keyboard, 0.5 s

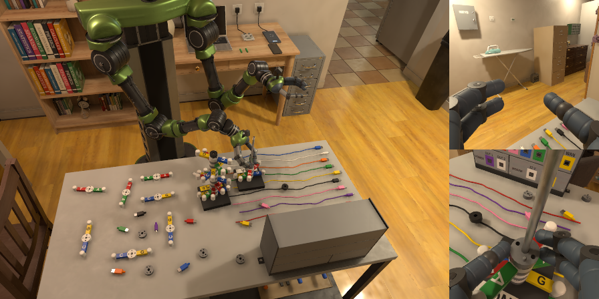R 132 962 861, 42 50 -76, -79 -22 -58, 28, tips 0 -23 146, 12 21 146, -12 23 147. L 349 738 1082, 92 2 -39, -39 14 -91, 43, tips 0 31 145, 12 -30 146, -12 -30 146. Base. Camera 1837, 2 72 70, 100 -2 0

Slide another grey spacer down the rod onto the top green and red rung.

R> f1 x2 thumb 0 -1 1 middle 0 2 1
